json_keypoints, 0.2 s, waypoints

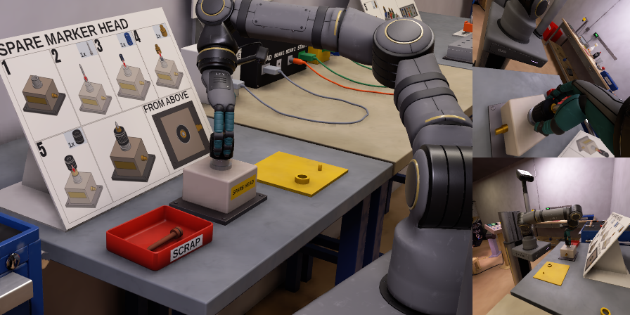R 456 -9 107, 0 1 -100, -67 74 0, 44, tips 13 11 105, 20 67 106, 5 67 106. Base. Camera -310 904 536, 59 -73 -36, -77 -64 5
{"arm": {"points": [456.4, -9.2, 227.3, 477.8, -32.2, 107.1, 434.7, 15.1, 107.4], "thumb": [12.6, 10.7, 105.0], "index": [19.9, 67.3, 105.6], "middle": [5.0, 67.4, 105.6]}, "base": [0.0, 0.0, 0.000]}

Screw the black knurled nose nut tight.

{"arm": {"points": [455.8, -7.4, 229.2, 479.7, -29.1, 109.3, 431.8, 13.5, 109.2], "thumb": [12.6, 10.2, 105.0], "index": [19.9, 67.5, 105.7], "middle": [5.0, 67.7, 105.6]}, "base": [0.1, 0.0, 0.000]}
